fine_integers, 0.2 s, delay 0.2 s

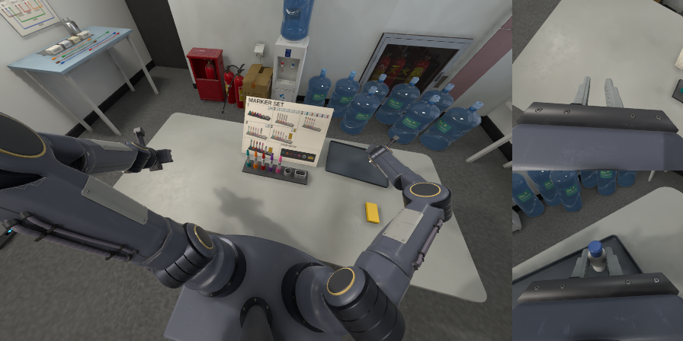R 777 -477 51, 69 -39 -61, -49 -87 0, 26. L 371 487 206, 55 27 -79, 44 -90 0, 25. Base. Head 14 56. Camera 42 17 760, 54 14 -83, 24 -97 0
77730,-47659,5085,25443,-6677,12567,2637,37108,48655,20591,-27674,-6350,-9500,2541,0,0,0,2446,9766

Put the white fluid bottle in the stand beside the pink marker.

77733,-47666,5773,25440,-6684,12570,0,37101,48657,20579,-27675,-6349,-9502,2541,-5,8,0,2426,9765
